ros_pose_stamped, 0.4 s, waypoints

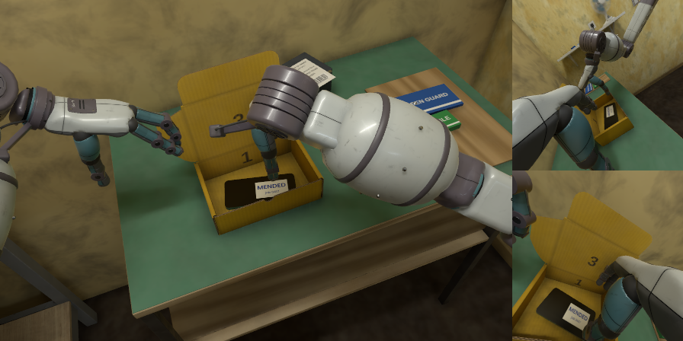R 724 73 128, 0 1 -100, 99 -12 0, 87, tips 21 5 153, 30 112 155, 6 112 154. L 699 314 204, 3 -18 -98, -12 98 -18, 119, tips 22 14 151, 30 -129 154, 6 -130 154. Base. Camera 197 147 710, 64 -5 -77, -20 -97 -10
right_pose: {position: {x: 0.7236, y: 0.0734, z: 0.1285}, orientation: {x: -0.747, y: -0.665, z: -0.003, w: 0.002}}
right_gripper: {position: 0.0872}
right_thumb: {thumb_x: 0.0211, thumb_y: 0.0047, thumb_z: 0.1534}
right_index: {index_x: 0.0299, index_y: 0.1124, index_z: 0.1547}
right_middle: {middle_x: 0.0059, middle_y: 0.1123, middle_z: 0.1542}
left_pose: {position: {x: 0.6993, y: 0.3138, z: 0.2038}, orientation: {x: -0.062, y: 0.994, z: -0.090, w: 0.007}}
left_gripper: {position: 0.1190}
left_thumb: {thumb_x: 0.0216, thumb_y: 0.0139, thumb_z: 0.1514}
left_index: {index_x: 0.0296, index_y: -0.1294, index_z: 0.1536}
left_middle: {middle_x: 0.0058, middle_y: -0.1303, middle_z: 0.1544}
base: {forward: 0.0000, left: 0.0000, turn_left: 0.000}

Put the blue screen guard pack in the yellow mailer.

right_pose: {position: {x: 0.7354, y: -0.0714, z: 0.1378}, orientation: {x: -0.719, y: -0.695, z: 0.000, w: 0.004}}
right_gripper: {position: 0.1012}
right_thumb: {thumb_x: 0.0212, thumb_y: -0.0032, thumb_z: 0.1533}
right_index: {index_x: 0.0299, index_y: 0.1185, index_z: 0.1546}
right_middle: {middle_x: 0.0059, middle_y: 0.1186, middle_z: 0.1549}
left_pose: {position: {x: 0.6993, y: 0.3125, z: 0.2033}, orientation: {x: -0.062, y: 0.994, z: -0.089, w: 0.007}}
left_thumb: {thumb_x: 0.0217, thumb_y: 0.0140, thumb_z: 0.1513}
left_index: {index_x: 0.0302, index_y: -0.1288, index_z: 0.1538}
left_middle: {middle_x: 0.0063, middle_y: -0.1298, middle_z: 0.1541}
base: {forward: 0.0000, left: -0.0001, turn_left: 0.000}
